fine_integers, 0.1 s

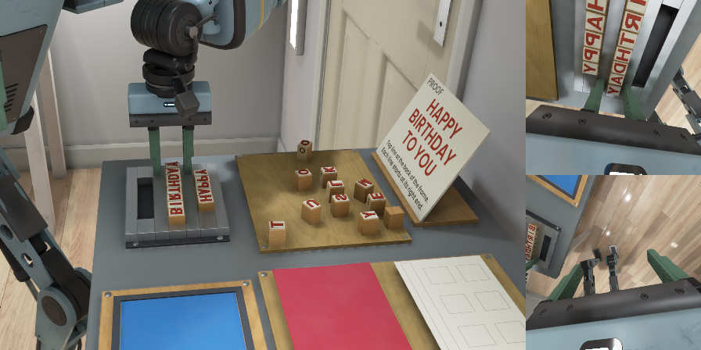R 387 -192 194, 0 0 -100, 0 -100 0, 110. L 384 127 23, 0 0 -100, -70 -71 0, 32. Base. Camera 963 -470 493, -50 71 -51, 81 59 4
38700,-19241,19402,31414,0,-3,11000,38385,12716,2340,29036,-11899,19,3212,0,0,0

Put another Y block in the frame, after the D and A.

38697,-19247,19423,31414,-2,1,11000,38394,12718,2357,29063,-11850,26,3212,-7,-12,0
